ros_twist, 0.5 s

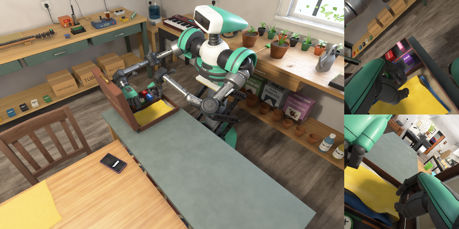R 569 -147 874, 0 24 -97, 1 97 24, 14, tips 15 32 124, 23 61 126, 6 62 125, -10 40 66, -21 39 59. L 404 -145 872, 0 15 -99, 2 99 15, 16, tips 15 -31 124, 24 -62 125, 6 -62 125, -10 -40 66, -21 -39 59. Base. Camera 998 778 1717, -44 -58 -68, -77 63 -4

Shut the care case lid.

right_twist: {linear: {x: -0.023, y: -0.039, z: 0.078}, angular: {x: -0.04, y: 0.00, z: 0.00}}
right_gripper: {position: 0.014}
right_thumb: {thumb_x: 0.000, thumb_y: 0.000, thumb_z: 0.000}
right_index: {index_x: 0.000, index_y: 0.000, index_z: 0.000}
right_middle: {middle_x: 0.000, middle_y: 0.000, middle_z: 0.000}
right_ring: {ring_x: 0.000, ring_y: 0.000, ring_z: 0.000}
right_little: {little_x: 0.000, little_y: 0.000, little_z: 0.000}
left_twist: {linear: {x: 0.022, y: 0.019, z: 0.094}, angular: {x: -0.08, y: 0.00, z: 0.20}}
left_gripper: {position: 0.031}
left_thumb: {thumb_x: 0.000, thumb_y: 0.016, thumb_z: 0.000}
left_index: {index_x: 0.000, index_y: -0.016, index_z: 0.000}
left_middle: {middle_x: 0.001, middle_y: -0.015, middle_z: 0.000}
left_ring: {ring_x: 0.000, ring_y: 0.000, ring_z: 0.000}
left_little: {little_x: 0.000, little_y: 0.000, little_z: 0.000}
cmd_vel: {linear: {x: 0.000, y: 0.000}, angular: {z: 0.000}}
